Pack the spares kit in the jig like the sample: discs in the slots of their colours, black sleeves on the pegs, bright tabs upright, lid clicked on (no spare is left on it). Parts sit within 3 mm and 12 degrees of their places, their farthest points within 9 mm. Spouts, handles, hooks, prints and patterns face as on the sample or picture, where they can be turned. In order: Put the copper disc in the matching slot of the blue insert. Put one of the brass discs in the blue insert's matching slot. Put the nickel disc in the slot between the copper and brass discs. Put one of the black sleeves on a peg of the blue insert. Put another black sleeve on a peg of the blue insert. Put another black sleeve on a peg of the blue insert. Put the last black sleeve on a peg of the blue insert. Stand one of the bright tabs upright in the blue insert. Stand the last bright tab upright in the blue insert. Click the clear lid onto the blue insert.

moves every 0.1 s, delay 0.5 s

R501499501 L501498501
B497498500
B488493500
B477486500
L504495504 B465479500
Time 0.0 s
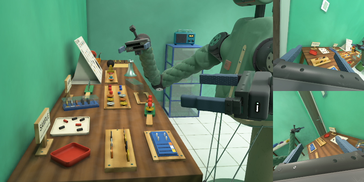C516 R497531533478507403405519523110e543604679 L530531367412507547546487588110e649624376

B456474500
B449470500
B445467501
B445467501
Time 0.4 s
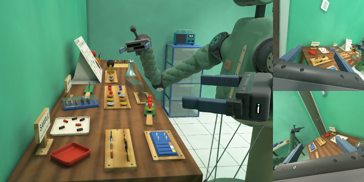C516 R499532534478508403405520523110e544604680 L532532369412507548546486588110e651624377

B446468500
B449469500
B457474500
B467480500
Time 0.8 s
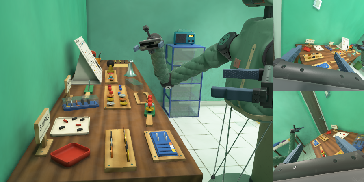C516 R516531549478507403405519523110e560604694 L550531384412507548546487588110e666624390

B478487500
hold
hold
hold
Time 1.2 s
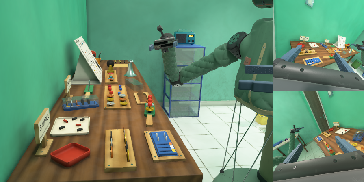C516 R535531565478507403405519523110e579604710 L569531400412507547546487588110e686624406

hold
hold
hold
hold
